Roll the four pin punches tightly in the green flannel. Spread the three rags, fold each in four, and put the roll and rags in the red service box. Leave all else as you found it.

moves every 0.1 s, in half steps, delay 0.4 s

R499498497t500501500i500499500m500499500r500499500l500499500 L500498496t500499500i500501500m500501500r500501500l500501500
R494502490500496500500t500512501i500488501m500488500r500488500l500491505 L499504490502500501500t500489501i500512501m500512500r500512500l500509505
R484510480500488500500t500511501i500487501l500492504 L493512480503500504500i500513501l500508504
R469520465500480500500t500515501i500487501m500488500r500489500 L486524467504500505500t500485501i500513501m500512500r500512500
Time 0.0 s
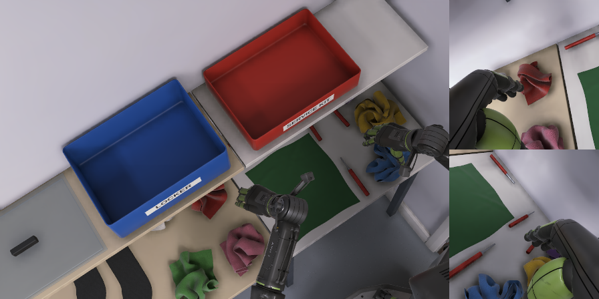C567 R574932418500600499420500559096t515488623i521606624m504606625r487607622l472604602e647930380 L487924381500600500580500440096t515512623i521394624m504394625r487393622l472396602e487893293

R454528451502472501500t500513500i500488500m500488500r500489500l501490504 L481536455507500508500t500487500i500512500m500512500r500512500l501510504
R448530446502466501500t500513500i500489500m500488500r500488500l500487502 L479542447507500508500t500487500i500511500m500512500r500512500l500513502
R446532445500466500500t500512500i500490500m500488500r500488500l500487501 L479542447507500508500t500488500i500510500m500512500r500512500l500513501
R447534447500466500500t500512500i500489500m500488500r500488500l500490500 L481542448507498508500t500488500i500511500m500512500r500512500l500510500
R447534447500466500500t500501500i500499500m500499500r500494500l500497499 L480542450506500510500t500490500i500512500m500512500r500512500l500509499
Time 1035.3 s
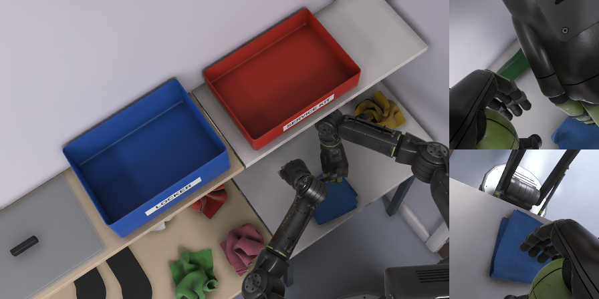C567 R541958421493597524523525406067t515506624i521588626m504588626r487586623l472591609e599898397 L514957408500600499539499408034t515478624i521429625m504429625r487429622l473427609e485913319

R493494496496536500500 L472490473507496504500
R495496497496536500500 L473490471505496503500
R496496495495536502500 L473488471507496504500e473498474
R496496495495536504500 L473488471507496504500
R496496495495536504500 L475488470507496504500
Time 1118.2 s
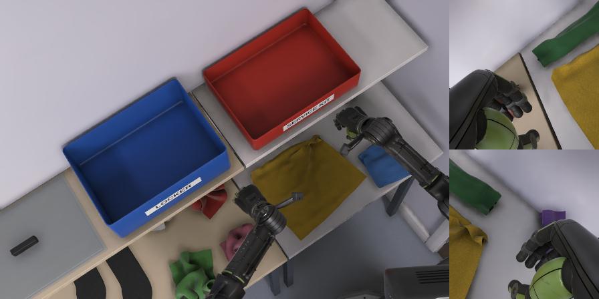C567 R550960447498600503445496583025t515527624i521567625m504567625r488567622l472569609e620929376 L480958392496600506554507416024t515472624i521433625m504432625r488432621l472431609e459897301

R516514451500490500500t500496501m500501500 L552514472498496499500
R518514451500492500500 L551514471498496499500e516516512
R517514450500492500500 L552516469498494499500e518516512
R516514454498492499500 L551514471498494499500
R513514461498492499500 L547514474498496499500
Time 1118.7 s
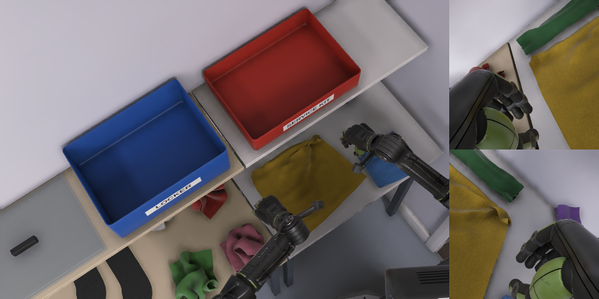C567 R555964434498600503438497578023t515529624i521566625m504567625r488567622l472569609e631932369 L494962385497600504558505419021t515470624i521435625m504434626r488433621l472431609e462903302

R510516469498494499500 L540518477498496499500
R508518477498496499500 L530518483
R504518484 L518520487499498497500
R500518491499498497500 L509520491
R500520496 L506522494497500498500
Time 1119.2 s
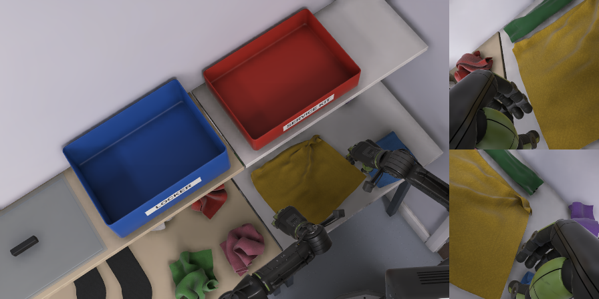C567 R560969422498600502432497573025t515527624i521567625m504567625r488567622l472569609e640934362 L508967377498600503562504422023t515472624i521434625m504434626r488433621l472431609e467909305

R499518497498500499500 L501522498497500498500
R499514497498500499500 L499518497
R498510499498500499500 L499512497498500499500
hold
hold
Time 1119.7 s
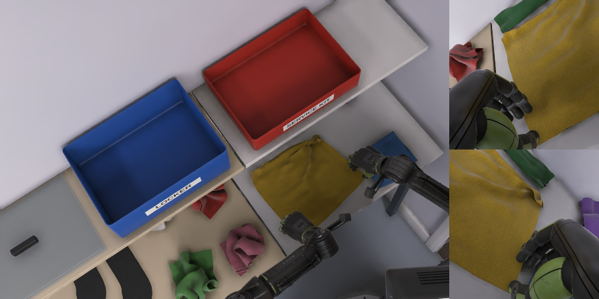C567 R561975419499600501430499571025t515527624i521567625m504567625r488567622l472569609e642935360 L513974375499600501563501423023t515472624i521434625m504434626r488433621l472431609e471913305

L499498497
Le496494503
hold
hold
hold
R501500498 L499500497
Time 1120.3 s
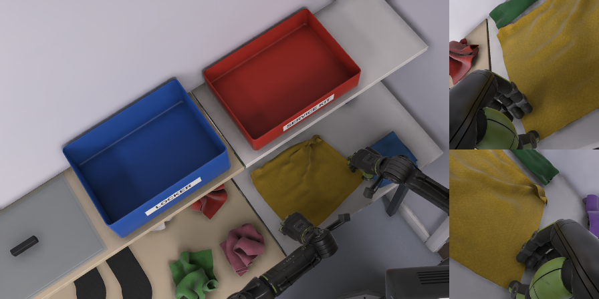C567 R561977419500600500430500571025t515527624i521567625m504567625r488567622l472569609e641935360 L513976375500600500563500423023t515472624i521434625m504434626r488433621l472431609e472914305

R501502498 L499502497
R499504497 L499504497
R499502497 L501504498
R499502497 L501504498
R501502498 L499504497
R499502497 L499502497
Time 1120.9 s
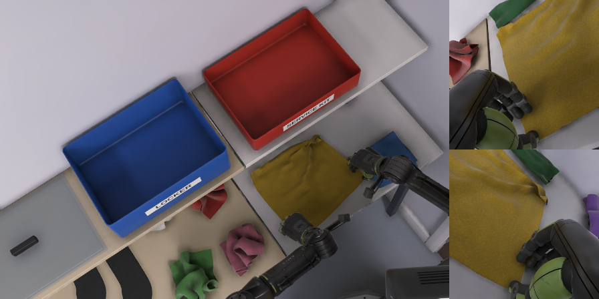C567 R561978419500600500430500571025t515527624i521567625m504567625r488567622l472569609e641935360 L513977375500600500563500423023t515472624i521434625m504434626r488433621l472431609e471914305

L499504497
R499504497
hold
Lm500499500
Lt501501500
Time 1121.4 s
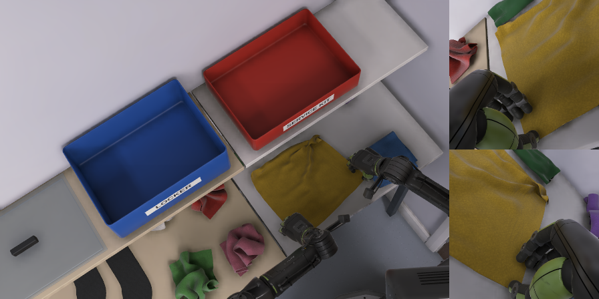C567 R561979419500600500430500571024t515527624i521567625m504567625r488567622l472569609e641935359 L513978375500600500563500423023t515472624i521434625m504434625r488433621l472431609e472914305

Rt500501500 Lm499499500
hold
Rt500505500i500497500m500495500r500495500l500495500 Lt500496500i500504500m500504500r500505500l500506500
L499502497
R502502497t500505500i500497500r500495500l500495500 Li500504500m500505500l500506500
Rt500504500i500497500m500495500r500495500l500495500 Lt500496500i500504500m500505500r500505500l501506500
Rt500504500i500497500m500495500r500495500l500495500 Lt500496500i500504500m500505500l500506500
Rt500504500i500496500m500495500r500495500l500495500 Lt500496500i500504500m500505500r500505500l500506500
Rt500505500i500496500m500495500r500494500l500495500 Lt500496500i500505500m500505500r500505500l500506500
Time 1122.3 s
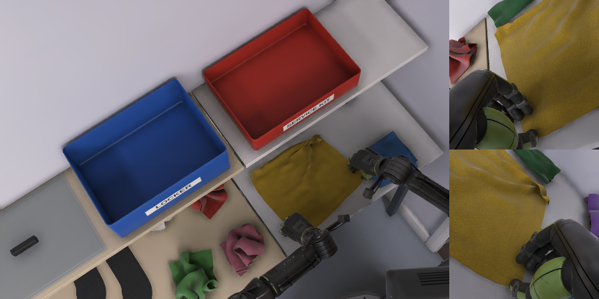C567 R561979419500600500430500571018t515530624i521564625m504562625r488563622l472564609e640935360 L513978375500600500563500423018t515470624i521437625m504437625r488437622l472436609e472915305

Rt500505500i500496500m500495500r500494500l500495500 Lt500495500m500505500r500505500l500506500
Rt500505500i500496500m500495500r500494500l500495500 L499504497t500494500i500505500m500505500r500505500l500506500
Rt500505500i500496500m500495500r500494500l501495500 Lt500493500i500506500m500505500r500505500l501505500
R498504499t500506500i500496501m500495500r500495500l501495500 L499504497t501496499i500506500m500505500r500505500
Rt500507500i500496501m500494500l500496500 Lt501499499i500506499m500505500r500505500
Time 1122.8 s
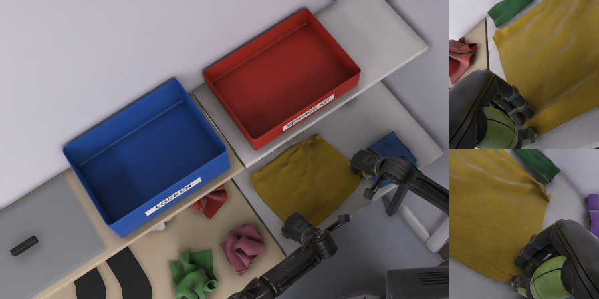C567 R561979419500600500430500571007t515535625i521559625m504556625r488555622l472557609e641935359 L513978375500600500563500423008t515466625i521443625m504444625r488444622l472445610e472914305

Rt500508499i500494499 L497502496t501495499i500503499m500501500r500504500
R502504497t500507499i500493498 Lt502487497i500505498m500501499
Rt501506498i500495499m500498499 L500502496t502481494i499508497m501502498
Rt501513495i499493497m500497498 Lt503478492i499511496m501504497
Rt502520492i499487495m501494497 L499504497
